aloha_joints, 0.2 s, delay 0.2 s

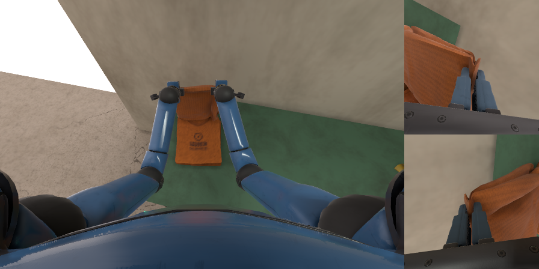R joints -16 22 92 -14 -64 -74, 717 -86 1141, 79 0 -61, -61 -1 -79, 9. L joints -11 20 93 -10 -63 -78, 716 129 1134, 79 1 -61, 61 0 79, 10. Torso joints 840. Base. Head 0 60. Camera 97 0 1749, 50 0 -87, 0 -100 0
[-0.190, 0.358, 1.628, -0.175, -1.091, -1.367, 0.11, -0.273, 0.392, 1.599, -0.236, -1.109, -1.300, 0.10, 0.840, 0.000, 0.000, 0.000, -0.001, 1.051]

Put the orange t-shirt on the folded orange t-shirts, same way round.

[-0.202, 0.239, 1.698, -0.194, -1.036, -1.343, 0.07, -0.295, 0.274, 1.670, -0.264, -1.061, -1.264, 0.07, 0.840, 0.000, 0.000, 0.000, -0.001, 1.051]
